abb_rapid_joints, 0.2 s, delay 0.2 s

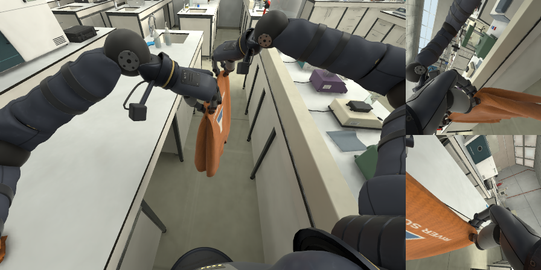R joints 106 56 -92 102 78 -53 -2, 629 -228 406, 40 -18 -90, 66 73 15, 0, tips 10 39 123, 26 51 124, 10 56 129, -13 47 122, -27 49 109. L joints 85 18 -65 104 93 -62 -34, 449 -120 406, 33 -30 -89, 37 91 -17, 1, tips 17 -38 125, 20 -56 127, 6 -53 127, -13 -47 122, -28 -49 109. Torso joints 864. Base. Head -15 48. Camera 128 -22 674, 65 -17 -74, -26 -97 0
T_ROB_R: MoveAbsJ [105.7,55.8,-91.7,101.5,77.5,-52.8,-1.9], vmax, fine, tool0;
T_ROB_R: g_MoveTo 0.0;
T_ROB_R: Set_thumb [10.4,38.9,123.2];
T_ROB_R: Set_index [25.6,51.2,124.0];
T_ROB_R: Set_middle [10.0,56.1,128.7];
T_ROB_R: Set_ring [-13.0,46.9,122.0];
T_ROB_R: Set_little [-27.4,49.0,108.7];
T_ROB_L: MoveAbsJ [84.7,18.3,-64.9,104.0,92.7,-61.5,-34.1], vmax, fine, tool0;
T_ROB_L: g_MoveTo 1.1;
T_ROB_L: Set_thumb [16.6,-38.3,124.5];
T_ROB_L: Set_index [20.3,-55.6,126.6];
T_ROB_L: Set_middle [5.6,-53.2,127.1];
T_ROB_L: Set_ring [-12.5,-47.2,121.5];
T_ROB_L: Set_little [-27.9,-48.5,109.5];
Set_torso [863.9];
Set_base [0.0,0.0,0.0];
Set_head [-14.9,48.0];

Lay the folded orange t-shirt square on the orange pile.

T_ROB_R: MoveAbsJ [105.8,55.8,-91.6,101.7,77.4,-53.0,-1.7], vmax, fine, tool0;
T_ROB_R: Set_thumb [19.9,72.4,106.1];
T_ROB_R: Set_index [20.0,37.8,117.2];
T_ROB_R: Set_middle [4.7,37.5,119.0];
T_ROB_R: Set_ring [-13.0,47.4,122.0];
T_ROB_R: Set_little [-27.3,49.4,108.7];
T_ROB_L: MoveAbsJ [84.7,18.6,-64.8,104.3,92.7,-61.6,-33.9], vmax, fine, tool0;
T_ROB_L: g_MoveTo 0.0;
T_ROB_L: Set_thumb [19.5,-75.4,104.4];
T_ROB_L: Set_index [19.3,-32.7,115.7];
T_ROB_L: Set_middle [5.0,-38.9,119.2];
T_ROB_L: Set_ring [-12.2,-47.1,121.8];
Set_base [0.3,0.0,13.3];
Set_head [-14.8,48.0];
